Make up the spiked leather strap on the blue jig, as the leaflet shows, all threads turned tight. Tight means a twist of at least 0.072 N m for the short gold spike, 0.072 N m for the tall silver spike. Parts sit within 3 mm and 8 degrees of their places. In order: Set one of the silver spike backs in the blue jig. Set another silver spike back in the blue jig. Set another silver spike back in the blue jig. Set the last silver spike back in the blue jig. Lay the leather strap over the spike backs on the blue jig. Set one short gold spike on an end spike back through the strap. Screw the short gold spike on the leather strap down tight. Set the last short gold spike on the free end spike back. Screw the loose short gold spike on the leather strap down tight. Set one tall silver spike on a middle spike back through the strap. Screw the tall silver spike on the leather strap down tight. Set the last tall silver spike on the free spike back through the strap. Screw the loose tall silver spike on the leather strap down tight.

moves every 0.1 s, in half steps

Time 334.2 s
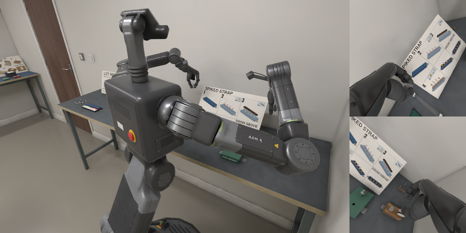C528 R605601449500600500557500582024t515528624i524566626m507567625r490540566l478539560e583598361 L524601546501600500409501458006t515465624i524445625m506443625r490458556l478458551e425567545

B536490572
L495498498 B533491566
B529492558
B524494547
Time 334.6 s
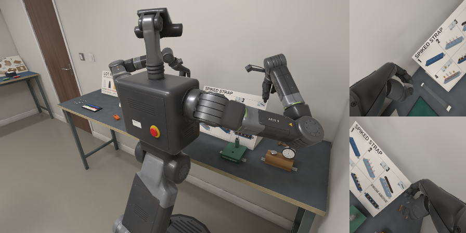C528 R610601480500600500541500591024t515528624i524566626m507567625r490540566l478539560e605598391 L512602560501600500419501442006t515465624i524445625m506443625r490458556l478458551e414567540

B517495533
B509497518
hold
hold
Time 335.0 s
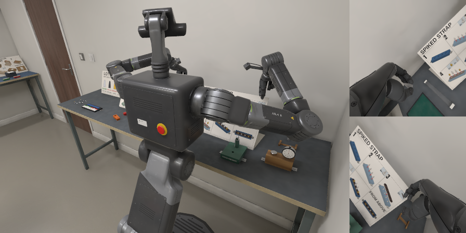C528 R610601487500600500536500593024t515528624i524566626m507567625r490540566l478539560e611598401 L508602562501600500421501438006t515465624i524445625m506443625r490458556l478458551e410567538

hold
hold
hold
hold
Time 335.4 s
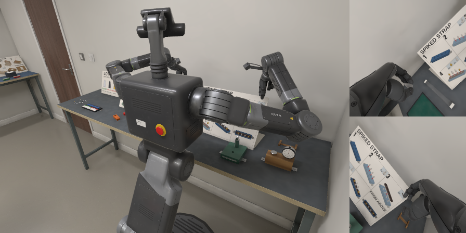C528 R610601487500600500537500593024t515528624i524566626m507567625r490540566l478539560e611598401 L508602563501600500421501438006t515465624i524445625m506443625r490458556l478458551e411567538

hold
Lt501492498i498505498r500499499
hold
hold
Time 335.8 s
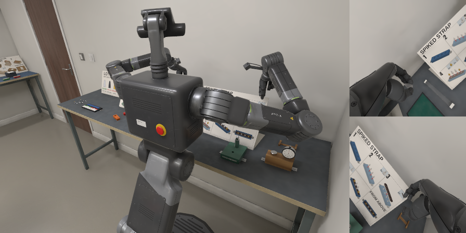C528 R610601487500600500537500593024t515528624i524566626m507567625r490540566l478539560e611598401 L508601562501600500421501438007t515466624i524445625m506443625r490457556l478458551e411567538

hold
R521498501t500498500i500502500m500502500
R546498502
R577498503
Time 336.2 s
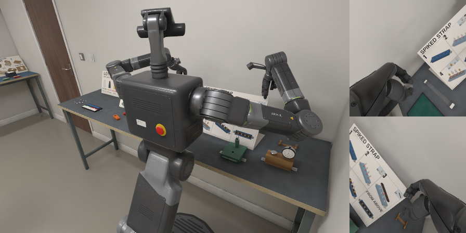C528 R615601488500600500537500593027t515526624i524568626m507568625r490540566l478539560e611598401 L508602563501600500421501438007t514466624i524445625m506443625r490457556l478458551e411567538

R597498504
R610498506
R612500507
R610506507
